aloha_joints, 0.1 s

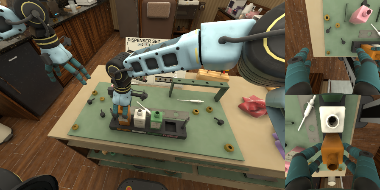R joints 126 -11 -120 83 -43 59 73, 391 131 144, -1 10 -99, -100 0 1, 44, tips 19 -30 130, 19 30 131, -19 30 131, -19 -30 131. L joints 139 66 -123 101 -70 99 -60, 443 350 258, 0 0 -100, 0 -100 0, 112, tips 19 66 131, 19 -66 131, -19 -66 131, -19 66 131. Torso joints 698. Base. Camera 132 13 546, 66 9 -74, 13 -99 0
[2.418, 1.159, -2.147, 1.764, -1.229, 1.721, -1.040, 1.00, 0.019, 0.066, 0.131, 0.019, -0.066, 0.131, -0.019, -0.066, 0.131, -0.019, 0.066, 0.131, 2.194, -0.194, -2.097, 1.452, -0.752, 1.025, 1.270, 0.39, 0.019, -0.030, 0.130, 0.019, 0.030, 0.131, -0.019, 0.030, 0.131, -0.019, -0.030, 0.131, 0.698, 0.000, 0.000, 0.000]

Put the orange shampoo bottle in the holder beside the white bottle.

[2.418, 1.159, -2.147, 1.763, -1.229, 1.721, -1.039, 1.00, 0.019, 0.066, 0.131, 0.019, -0.066, 0.131, -0.019, -0.066, 0.131, -0.019, 0.066, 0.131, 2.190, -0.196, -2.102, 1.457, -0.756, 1.016, 1.273, 0.26, 0.019, -0.016, 0.127, 0.019, 0.005, 0.123, -0.019, 0.007, 0.124, -0.019, -0.005, 0.124, 0.698, 0.000, 0.000, 0.000]
